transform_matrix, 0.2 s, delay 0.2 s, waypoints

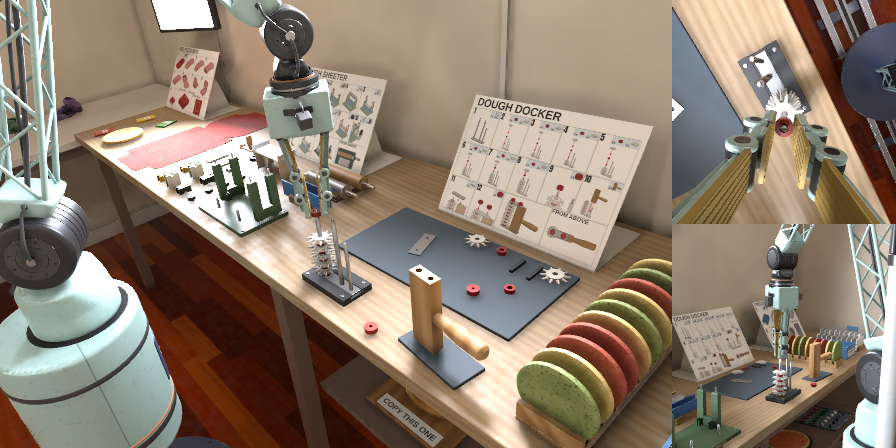R 489 -233 188, 0 0 -100, -81 59 0, 20. Camera -23 -1017 672, 50 71 -50, 76 -63 -13
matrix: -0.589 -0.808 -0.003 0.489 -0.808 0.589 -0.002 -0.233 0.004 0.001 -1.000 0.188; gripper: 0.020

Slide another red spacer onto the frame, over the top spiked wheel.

matrix: -0.589 -0.808 -0.002 0.489 -0.808 0.589 -0.002 -0.233 0.003 0.001 -1.000 0.144; gripper: 0.010
